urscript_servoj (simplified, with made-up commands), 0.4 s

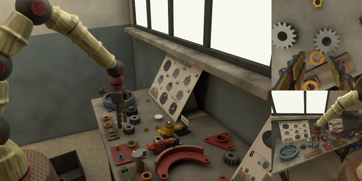R joints -1 18 18 103 0 40 49, 565 8 846, -1 0 -100, -74 -67 1, 50. Torso joints 118. Camera 21 -829 1432, 57 73 -39, 76 -64 -8
servoj([-0.0157, 0.3189, 0.3191, 1.8064, -0.0056, 0.7057, 0.8561])
rq_move(159)
set_torso([0.118])

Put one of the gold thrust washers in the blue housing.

servoj([-0.0164, 0.3307, 0.3295, 1.8053, -0.0056, 0.6834, 0.8565])
